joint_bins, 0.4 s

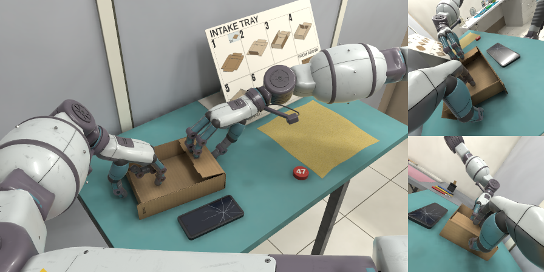R joints 80 47 -78 99 122 -24 -64, 689 -2 63, 16 50 -85, 22 82 52, 42, tips 21 27 153, 30 88 155, 6 90 155. L joints 98 42 -92 77 120 -65 -82, 735 172 21, -1 -2 -100, 25 97 -2, 45, tips 19 -13 151, 22 -102 153, 8 -54 93. Torso joints 466. Base. Camera 164 458 710, 58 -50 -65, -66 -75 -1

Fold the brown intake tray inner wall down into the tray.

167 122 85 129 86 129 189 43 128 132 127 128 125 128 128 128 128 128 128 128 128 128 128 128 103 128 128 128 127 127 128 128 128 128 128 128 128 128
